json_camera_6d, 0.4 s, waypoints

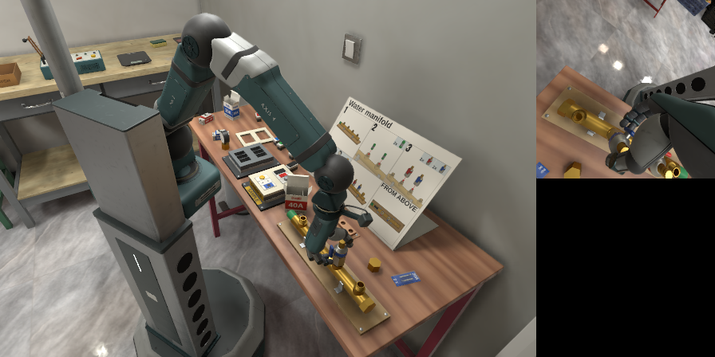R 164 176 760, 58 51 64, -76 62 19, 47, tips 15 13 124, 21 74 125, 4 76 125. Base. Camera 721, -1 -78 -62
{"arm": {"position": [0.164, 0.176, 0.760], "rotation": [0.300, 0.597, -0.744, -0.761, 0.621, 0.191], "gripper": 0.047, "thumb": [0.015, 0.013, 0.124], "index": [0.021, 0.074, 0.125], "middle": [0.004, 0.076, 0.125]}, "base": [0.000, 0.000, 0.000]}

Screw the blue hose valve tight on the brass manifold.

{"arm": {"position": [0.164, 0.176, 0.760], "rotation": [0.301, 0.597, -0.744, -0.760, 0.621, 0.191], "gripper": 0.062, "thumb": [0.015, 0.009, 0.124], "index": [0.021, 0.085, 0.126], "middle": [0.004, 0.086, 0.125]}, "base": [0.000, 0.000, 0.000]}
